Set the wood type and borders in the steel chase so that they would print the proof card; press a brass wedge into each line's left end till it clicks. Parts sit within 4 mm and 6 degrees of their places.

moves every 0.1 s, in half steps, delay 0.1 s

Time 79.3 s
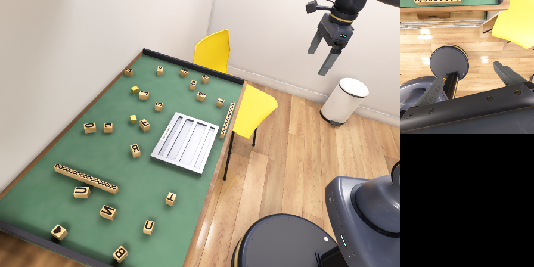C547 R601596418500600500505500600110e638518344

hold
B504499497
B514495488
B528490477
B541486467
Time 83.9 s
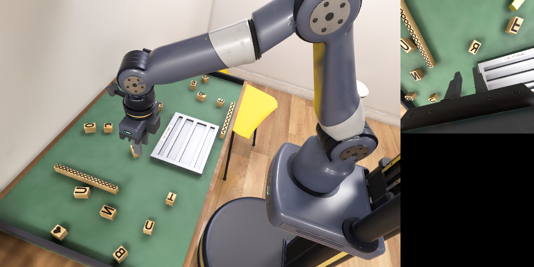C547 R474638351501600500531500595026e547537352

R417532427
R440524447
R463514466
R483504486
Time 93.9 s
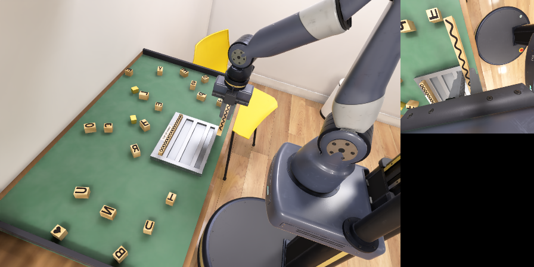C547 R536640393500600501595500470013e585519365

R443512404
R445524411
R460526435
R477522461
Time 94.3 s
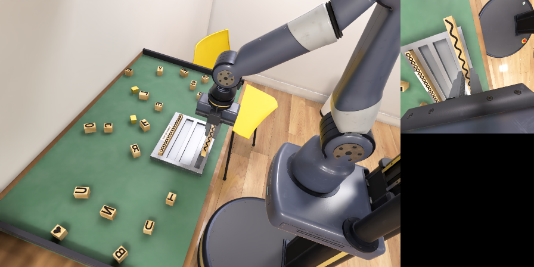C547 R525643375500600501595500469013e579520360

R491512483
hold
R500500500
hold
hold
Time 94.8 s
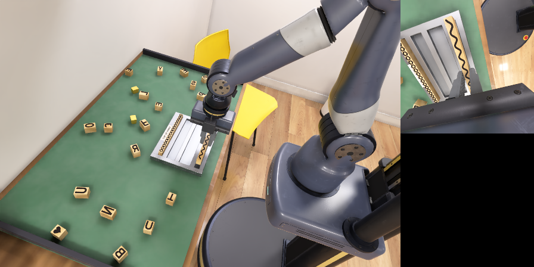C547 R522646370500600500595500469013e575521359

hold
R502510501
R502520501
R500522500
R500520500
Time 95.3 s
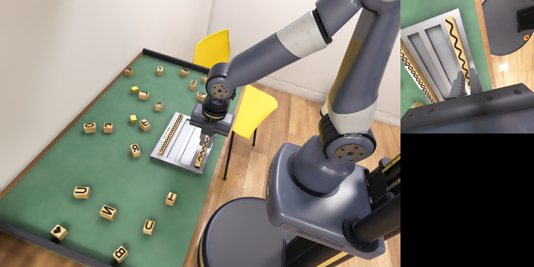C547 R522649370500600500595500469013e573522359

R502518501
R502514501
hold
hold
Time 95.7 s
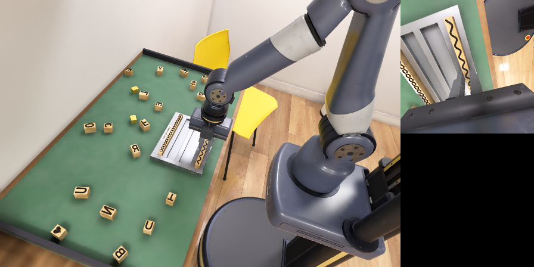C547 R522652370500600500595500469013e569524360

R502502501500500500510
R502502501500500500505
hold
hold
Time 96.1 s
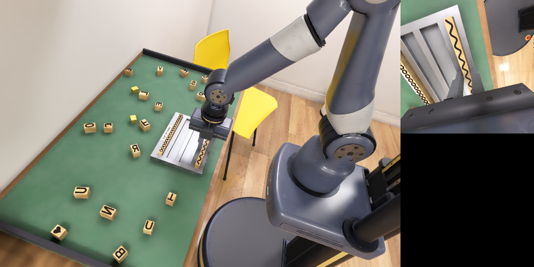C547 R522652370500600500595500469018e569524360

R500496500
R500482500
R500464500
R490448503
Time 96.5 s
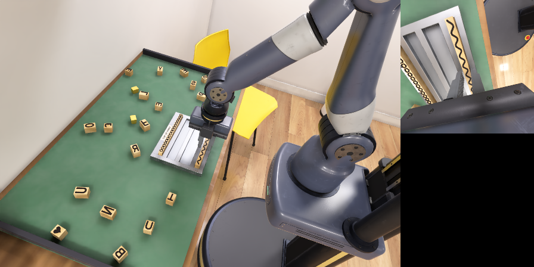C547 R522650370500600500595500469018e570523360

R475444506500496500500
R450462512500490500500
R426486516500488500520
R407498518500484500500
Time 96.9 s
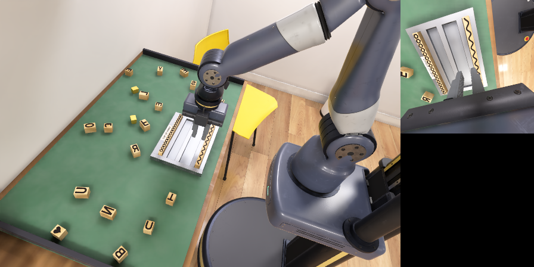C547 R514640371500600500596500474018e574522359

R397500521500482500500
R391500521500482500500
R391500521500482500500
R391500521500480500500
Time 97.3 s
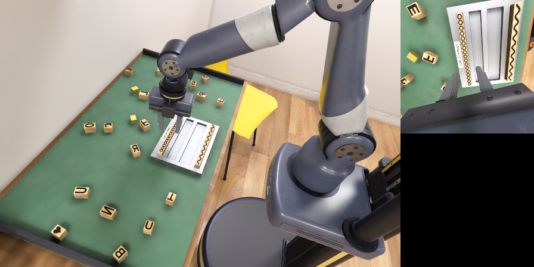C547 R491640376500600500599500486038e559529362

R390502523499480502500
R390508523500482503500
R391516521500482503500
R394524521502482501500
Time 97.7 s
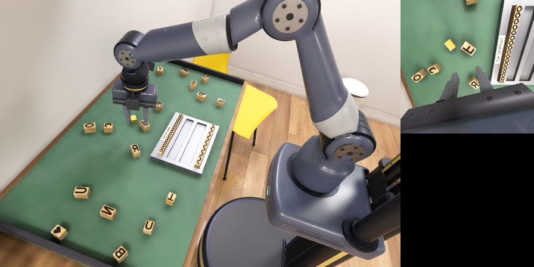C547 R467642381500600500600500501038e542542365

R401528519502482501500
R425526515499486502500
R457520509499492502500
R481510505
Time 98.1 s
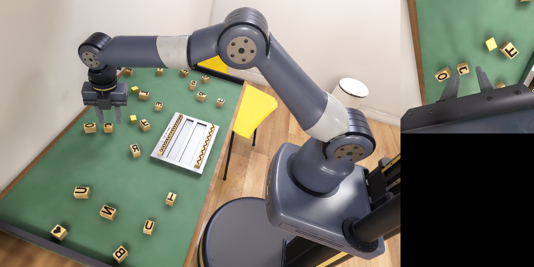C547 R448648384501600500599499512038e528561368

hold
hold
hold
hold
R502512501
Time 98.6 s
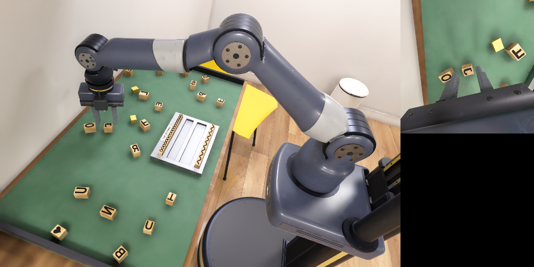C547 R447649384500600500599500513038e526565368

R504526501502498501500
R504526501
R503516500500498500476
R502508501
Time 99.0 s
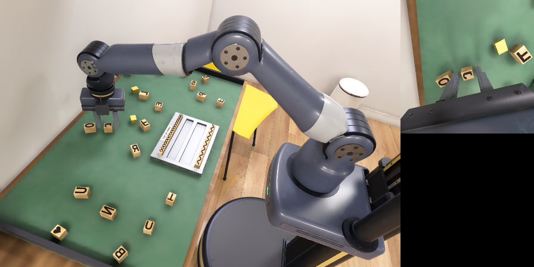C547 R447653384500600501599500514038e525566368

hold
hold
R503498500
hold
R503494500
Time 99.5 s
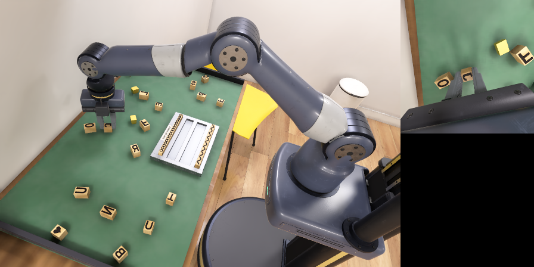C547 R447654384500600500599500514023e525566369

R502480501
R503464500
R510448503499490502500
R520440503499476502500
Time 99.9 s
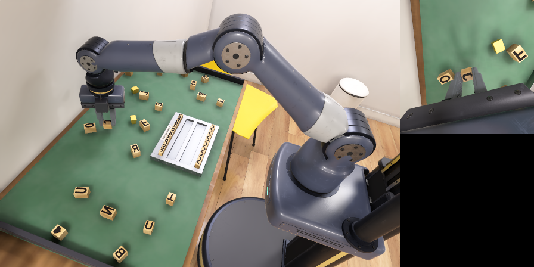C547 R447649384500600500599500515023e526565368

R538448510500456500500
R554464512501436498500
R569480516500418500500
R576492517500406500500
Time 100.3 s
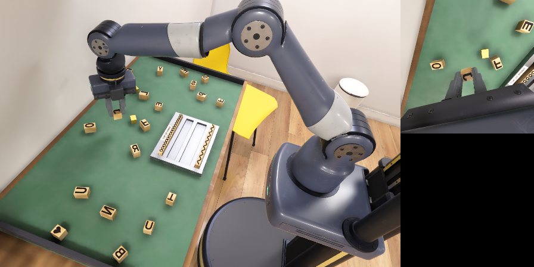C547 R456640386499600500586500552023e533554369

R582496516500402500500
R582498516501402498500
R582498516501402498500
R580500517501402498500
